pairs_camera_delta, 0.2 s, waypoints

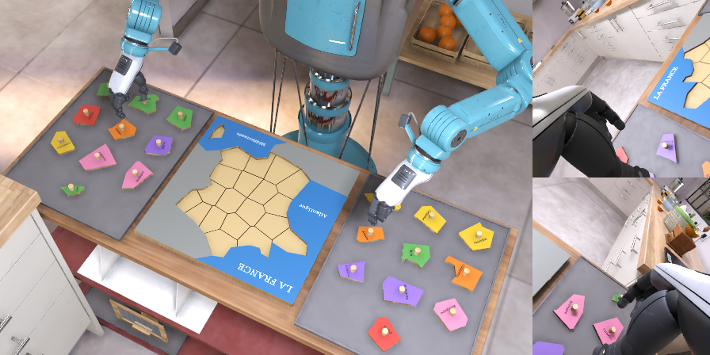R -322 -170 1452, -1 58 82, -59 66 -47, 40, tips 15 6 124, 15 79 125, 6 44 75. L 245 70 1256, -1 58 82, 72 -56 41, 40, tips 15 -6 124, 16 -80 125, 6 -44 75. Base. Camera 1281, 1 -58 -81

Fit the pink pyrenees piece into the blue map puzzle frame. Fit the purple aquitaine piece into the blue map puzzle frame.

R: position x=-58 y=+17 z=+3 rotation rx=-0.5 ry=+1.9 rz=+3.5 grip=-15 thumb thumb_x=+0 thumb_y=+11 thumb_z=+0 index index_x=+0 index_y=-11 index_z=+0 middle middle_x=+0 middle_y=-1 middle_z=+1 | L: position x=+31 y=+51 z=-3 rotation rx=-0.6 ry=+4.6 rz=+6.5 grip=-15 thumb thumb_x=+0 thumb_y=-11 thumb_z=+0 index index_x=+0 index_y=+12 index_z=+0 middle middle_x=+0 middle_y=+0 middle_z=+0
